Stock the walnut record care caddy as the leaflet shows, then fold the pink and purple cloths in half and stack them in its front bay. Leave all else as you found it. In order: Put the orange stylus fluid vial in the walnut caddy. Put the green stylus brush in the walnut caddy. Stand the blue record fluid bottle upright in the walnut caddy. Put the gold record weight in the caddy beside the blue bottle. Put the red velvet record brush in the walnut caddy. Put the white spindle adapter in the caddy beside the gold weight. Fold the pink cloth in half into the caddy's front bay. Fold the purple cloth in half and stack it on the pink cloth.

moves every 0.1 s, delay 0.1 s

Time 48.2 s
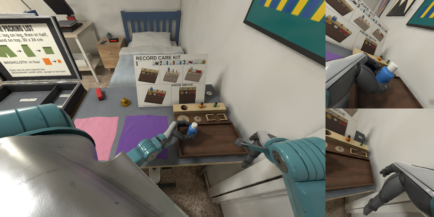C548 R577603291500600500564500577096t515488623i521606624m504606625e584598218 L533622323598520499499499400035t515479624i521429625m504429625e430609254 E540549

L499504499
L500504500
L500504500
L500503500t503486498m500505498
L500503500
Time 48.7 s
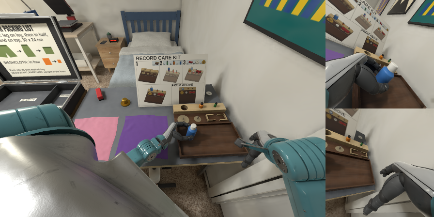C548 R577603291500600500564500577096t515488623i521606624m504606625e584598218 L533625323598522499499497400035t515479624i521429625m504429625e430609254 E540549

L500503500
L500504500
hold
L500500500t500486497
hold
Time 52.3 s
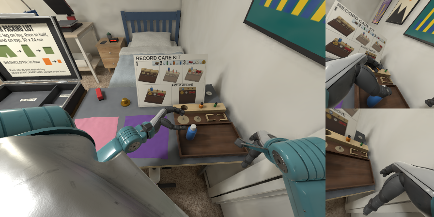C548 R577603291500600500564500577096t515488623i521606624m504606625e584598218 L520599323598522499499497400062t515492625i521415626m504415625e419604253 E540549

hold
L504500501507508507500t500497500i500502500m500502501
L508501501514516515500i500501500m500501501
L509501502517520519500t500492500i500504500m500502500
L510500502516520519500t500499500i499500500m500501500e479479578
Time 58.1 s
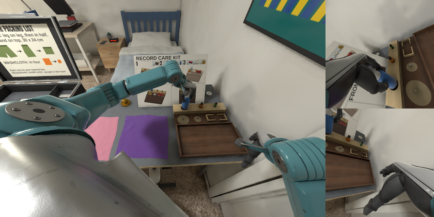C548 R577604291500600500564500577096t515488623i521606624m504606625e584598218 L533612367500600500421500439033t516476624i522429625m504427625e444577333 E540549

L498502497502500499500
L498504499
L499505500
L500505500
L501505499
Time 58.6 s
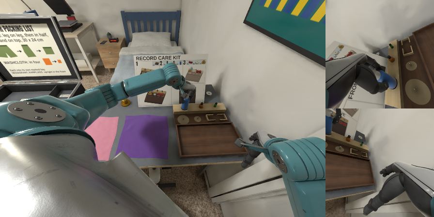C548 R577604291500600500564500577096t515488623i521606624m504606625e584598218 L532614367501600502421502439033t516476624i522429625m504427625e443577332 E540549

L500504500
L500504500
L500505500
L500505500
L500505500
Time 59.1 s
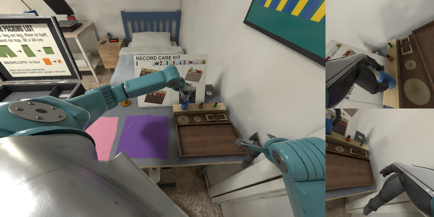C548 R577604291500600500564500577096t515488623i521606624m504606625e584598218 L532617367501600502421502439033t516476624i522429625m504427625e443579332 E540549

L500505500
L500505500
L500505500
L500505500
L500503500
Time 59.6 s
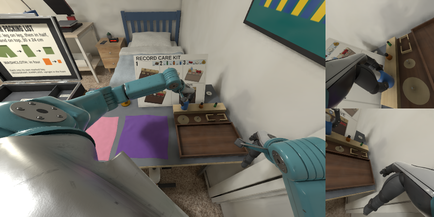C548 R577604291500600500564500577096t515488623i521606624m504606625e584598218 L532619367501600502421502439033t516476624i522429625m504427625e443579331 E540549

hold
hold
L500500499t500494499i499504499m500502500
Lt501500500i500501500m500501500
Lt500501500i500499500m500499500
Lt500501500i500498500m500498500
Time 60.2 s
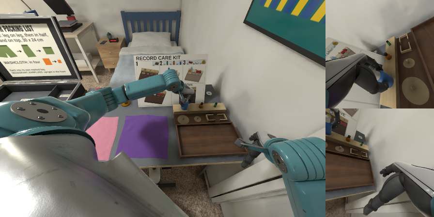C548 R577604291500600500564500577096t515488623i521606624m504606625e584598218 L532620366501600502421502439034t516477624i521428625m504427625e443580331 E540549

Lt500502500i500498500m500497500
Lt500503500i500497500m500497500
Lt500504500i500497500
Lt500504500i500497500
Lt500504500m500499500
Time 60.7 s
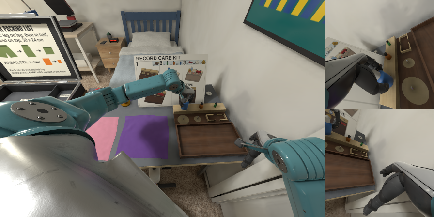C548 R577604291500600500564500577096t515488623i521606624m504606625e584598218 L532620366501600502421502439042t516480624i522424625m504423625e443580331 E540549

Lm500499500
Li500499500
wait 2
L500490500
L500478500t500499500
L499466501500501500500i500501500m500501500
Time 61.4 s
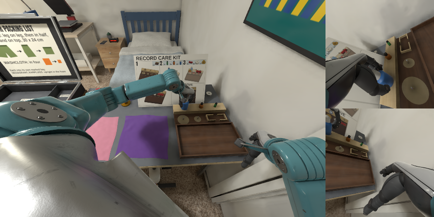C548 R577604291500600500564500577096t515488623i521606624m504606625e584598218 L532619366501600502421502439047t516484624i522422625m504422625e443579331 E540549

L495462501500502500500e496482510
L483470504500502500500
L470483506
L455494509499502501500
L445500511499503501500
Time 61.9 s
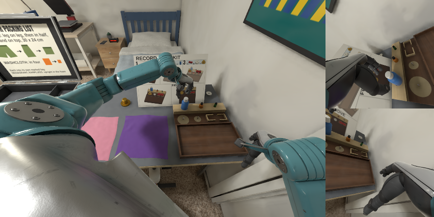C548 R577604291500600500564500577096t515488623i521606624m504606625e584598218 L523603368501600503419502441045t516483624i522423625m504423625e432570334 E540549

L440502512
L439502512499502500500
L440502512499503500500
L440502512
L439503511499502500500
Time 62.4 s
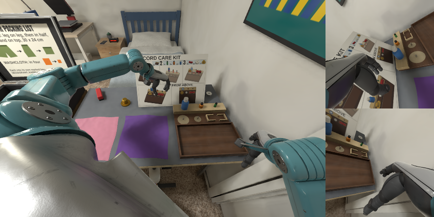C548 R577604291500600500564500577096t515488623i521606624m504606625e584598218 L495604374501600502417502445045t516483624i522423625m504423625e410557327 E540549

L439503512499503500500
L440503512499503501500
L440501513e490462486
L440501513500502500500
L442503512500502500500
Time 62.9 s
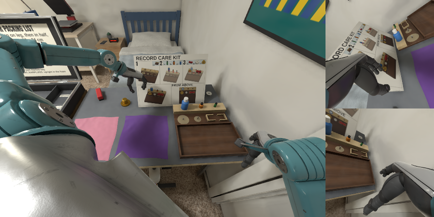C548 R577604291500600500564500577096t515488623i521606624m504606625e584598218 L462605380500600501415500448045t516483624i522423625m504423625e398530319 E540549

L452509509
L465516506499502500500
L481529504
L492538502
L499535500500500501500
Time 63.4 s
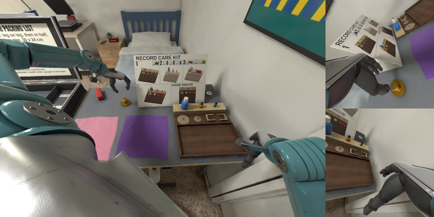C548 R577603291500600500564500577096t515488623i521606624m504606625e584598218 L440612385501600500413501451045t516483624i522423625m504423625e395531316 E540549

L500525499
L500513499
hold
hold
hold
